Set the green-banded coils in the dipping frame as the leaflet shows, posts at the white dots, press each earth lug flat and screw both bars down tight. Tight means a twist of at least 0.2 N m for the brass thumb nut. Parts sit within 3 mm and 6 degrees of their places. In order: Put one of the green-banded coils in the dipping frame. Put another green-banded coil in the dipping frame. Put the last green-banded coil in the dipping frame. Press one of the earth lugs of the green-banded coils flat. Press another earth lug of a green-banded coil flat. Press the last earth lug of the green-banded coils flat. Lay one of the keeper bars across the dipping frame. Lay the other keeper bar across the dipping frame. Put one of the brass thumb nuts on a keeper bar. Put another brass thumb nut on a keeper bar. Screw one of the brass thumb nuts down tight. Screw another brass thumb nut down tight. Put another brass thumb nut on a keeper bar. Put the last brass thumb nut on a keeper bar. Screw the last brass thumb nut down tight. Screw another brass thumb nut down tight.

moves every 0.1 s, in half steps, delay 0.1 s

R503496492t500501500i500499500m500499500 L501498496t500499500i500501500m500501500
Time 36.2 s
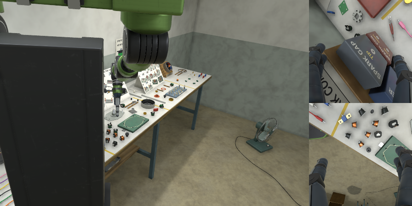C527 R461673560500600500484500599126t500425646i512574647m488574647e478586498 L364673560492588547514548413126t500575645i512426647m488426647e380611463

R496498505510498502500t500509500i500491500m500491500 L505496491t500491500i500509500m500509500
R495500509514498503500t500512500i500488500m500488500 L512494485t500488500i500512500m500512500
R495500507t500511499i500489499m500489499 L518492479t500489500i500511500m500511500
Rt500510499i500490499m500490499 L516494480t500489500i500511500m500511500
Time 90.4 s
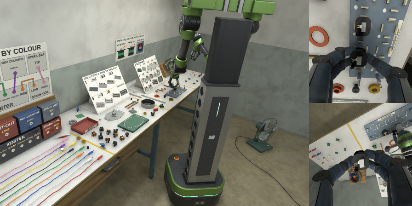C527 R609646785493596526422511439015t500483644i512515645m488515646e653640709 L567715772500600501586500449015t500515644i512483646m488483646e565642696

hold
hold
L503500499501500503500
L503502497
Ri500492497 L505506498502502505500
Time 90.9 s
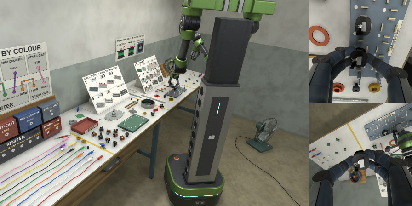C527 R609646785493596526422511439015t500483644i512515645m488515646e653640709 L567715772500600501586500449015t500515644i512483646m488483646e565642696

L506510496502504507500
L506516496503504510500
L506520496
L506524496502502507500
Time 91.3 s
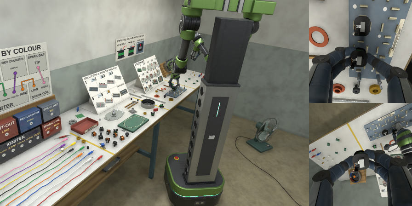C527 R609646785493596526422511439015t500483644i512515645m488515646e653640709 L568717771496600502585504448015t500515644i512483646m488483646e566643695

L505524498
L503522497
L503520499
L501514498
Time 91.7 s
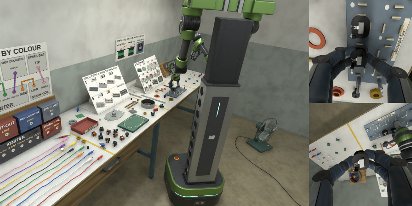C527 R609646785493596526422511439015t500483644i512515645m488515646e653640709 L568721771494600502585506447015t500515644i512483646m488483646e566643696

L501510498
hold
L501502498
hold
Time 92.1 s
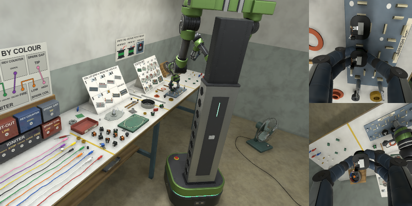C527 R609646785493596526422511439015t500483644i512515645m488515646e653640709 L568723771494600502585506447015t500515644i512483646m488483646e566642696

hold
R511502500501510503500 Lt500493498i500506498m500506498
R519508505502522507500 Lt500498499i500502499m500502499
R536518519509538516500 Lt500501500i500499500m500499500
R548528537516552525500 Lt500502500i500498500m500498500
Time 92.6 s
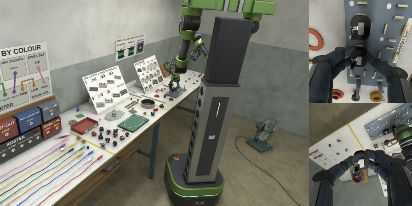C527 R611647786492596528416509446015t500483644i512515645m488515646e654640709 L568723771494600502585506447017t500516644i512482646m488481646e566642696

R565538551523564536500 Lt500503500i500497500m500497500
R576542561524574545500 Lt500504500i500496500m500496500
R585546565525582554500 L501494498t500510501i500492501m500492501
R589546566524588564500 L501488498i500491501m500490501
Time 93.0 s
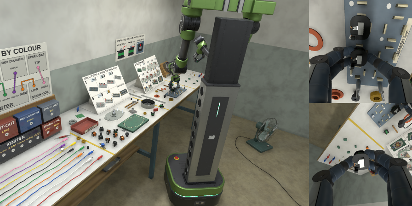C527 R620652794486590541403497475015t500483644i512515645m488515646e659642708 L568723771494600502585506447023t500520644i512479646m488479646e566642696

R589548560520594573500 L501476498t500506501i500492501m500493501
R589546553516598580500 L501462498i500498500m500499500
R586542544510602584500 L499446497502508501500i500501500
R581540534503604586500 L492436499504516501500
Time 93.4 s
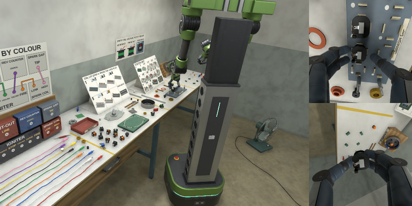C527 R633660804478578559411460520015t500483644i512515645m488515646e666644706 L568719771494600502585506447038t500527645i512472647m488472647e566643695

R579536522496606588500 L481436517515534505500
R576534513488606587500 L468442535528552510500
R578532502480608584500 L456456546536578517500
R579532494473608580500 L446468544538598524500
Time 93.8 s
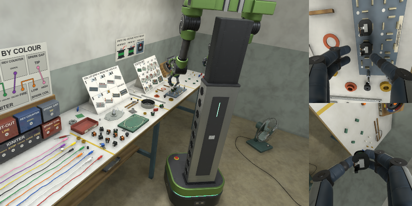C527 R647666809481569570470428563015t500483644i512515645m488515646e674645703 L564709776492598516569517430037t500527645i512473647m488473647e566643693

R585532484465608574500 L442478532532616530500
R590532475460610571500 L443482516519624535500
R598534465453610566500 L444482495504630537500
R605536455448610562500 L446482478488630538500
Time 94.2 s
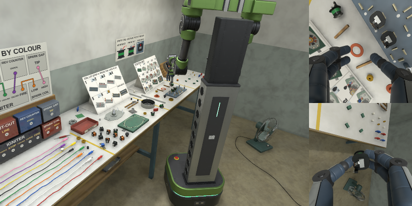C527 R660672806493577563538444574015t500483644i512515645m488515646e677645702 L555706780493593535511536407037t500527645i512473647m488473647e567644691

R613540445444610554500 L448482456473628535500
R618542438443608547500 L448482437459624532500
R617544429441604540500 L451484417449616524500
R614544424441600534500 L454486405443608516500
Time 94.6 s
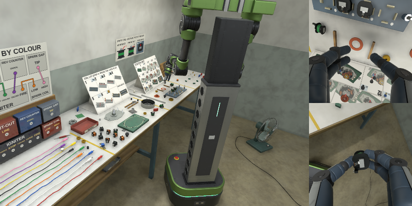C527 R676678798499591542582477552015t500483644i512515645m488515646e680645701 L548704774497597525451520415037t500527645i512473647m488473647e567644689

R609544422444598526500 L450488414453610513500
R605544427448598522500 L447492434468616507500
R601544445460606517500 L442492454481624506500
R600544466474616514500 L441494464490628503500
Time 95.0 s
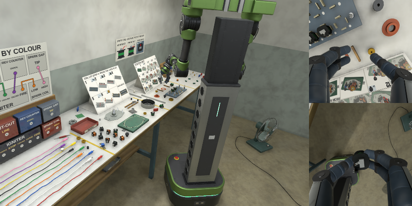C527 R694685787499599514600500506015t500483644i512515645m488515646e683645700 L540702761499600503410501456037t500527645i512473647m488473647e567646683

R600546483484624509500 L441492470495630502500
R600546494492628505500 L439492474499628502500
R601546496493630502500 L444492478502620501500
R599544497496628501500 L450494480502608501500
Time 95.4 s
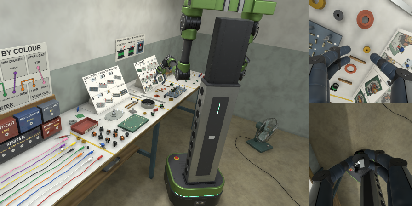C527 R709692783498600504582503443015t500483644i512515645m488515646e684646696 L531701757500600499403500523037t500527645i512473647m488473647e569647670

R592540499496618499500 L460494486502586501500
R581536499496604499500 L470496489502562501500
R562526499499578497500 L481498493502536501500
R543518498499554497500
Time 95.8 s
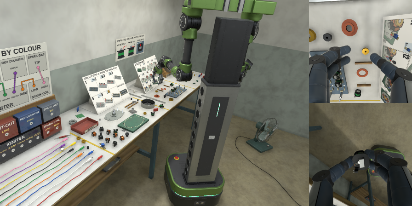C527 R723699783499600501533501406015t500483644i512515645m488515646e683646693 L525701754500600499423501564037t500527645i512473647m488473647e571646664

R524508498501530496500 L497498497502506501500
hold
hold
R501498498501502498500
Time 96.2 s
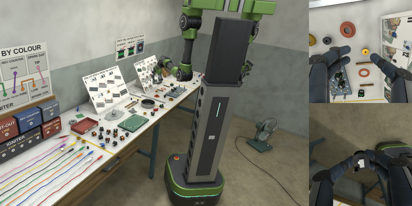C527 R727701783500600501516501401015t500483644i512515645m488515646e683646693 L525701754500600500426500567037t500527645i512473647m488473647e572646663

hold
Ri500493498
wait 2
R499498497 L499500497
R497498497
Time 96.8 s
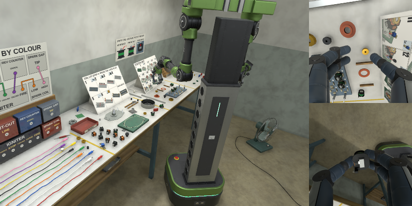C527 R727701783500600501515501401015t500483644i512515646m488515646e683646693 L525701754500600500426500567037t500527645i512473647m488473647e572646663

hold
L499500497
hold
hold
B497497500
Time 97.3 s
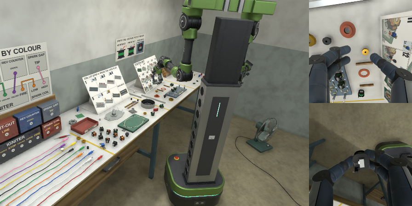C527 R727701783500600501515501401015t500483644i512515646m488515646e683646692 L525701754500600500426500567037t500527645i512473647m488473647e572646663

B490488500
B482477500
B478473500
L511492493 B482479500
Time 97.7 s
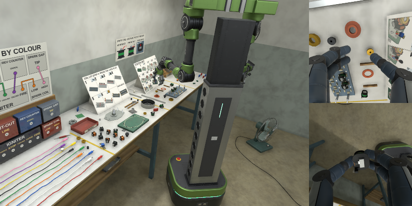C527 R732700780501600501515501401015t500483644i512515646m488515646e688646689 L530701751501600500426501567037t500527645i512473647m488473647e577646660

B491491502
B495502511
B493511526
R483494506 B488518542
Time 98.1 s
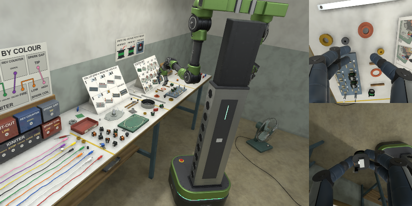C527 R736701777500600501517501402015t500483644i512515646m488515646e693646686 L534700744499600500425499566037t500527645i512473647m488473647e583646655

B483522555
B477525565
B474526571
B474527573
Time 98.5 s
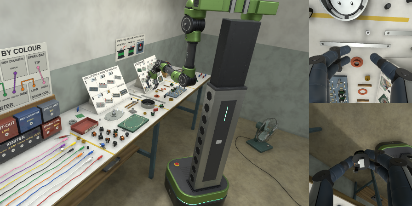C527 R700700782500600501536501407015t500483644i512515646m488515646e676646684 L508701711500600500413500550037t500527645i512473647m488473647e574646632

B476526570
B479524563
B483520553
B488514539
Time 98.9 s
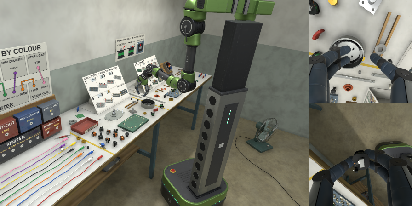C527 R670700781500600501551501414015t500483644i512515646m488515646e664646682 L492701679500600500406500535037t500527645i512473647m488473647e570646615

B493508523
B497504511
B498507514
B497514527
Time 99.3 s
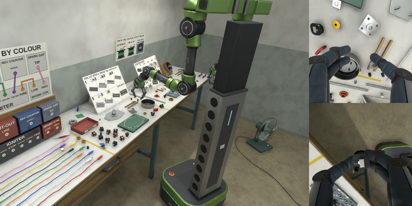C527 R659701780500600501556501417015t500483644i512515646m488515646e658646679 L488701667500600500404500529037t500527645i512473647m488473647e570646605

B495522544
B492528557
B490532567
B490535572
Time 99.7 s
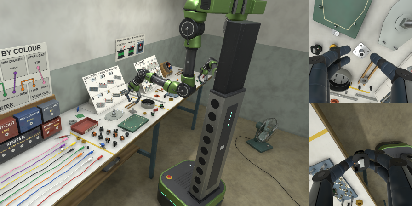C527 R625701775500600501569501427015t500483644i512515646m488515646e641646675 L475701636500600500401500513037t500527645i512473647m488473647e566646588

B490535574
B490534570
B491530563
B493525552
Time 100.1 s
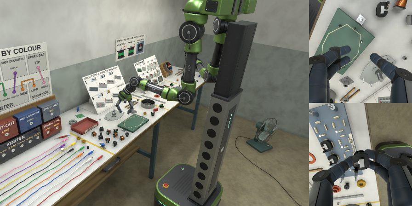C527 R590701763500600501581501441015t500483644i512515646m488515646e625646669 L467701599500600500400500495037t500527645i512473647m488473647e565646571

B495518539
B497510523
B502503508
B513500500
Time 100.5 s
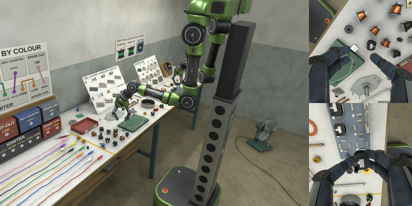C527 R572700753500600501586501449015t500483644i512515646m488515646e614646662 L466701578500600501401500485037t500527645i512473647m488473647e567646558

B526500499
B533500500
B529500500
R493500498499500498500 B517500500
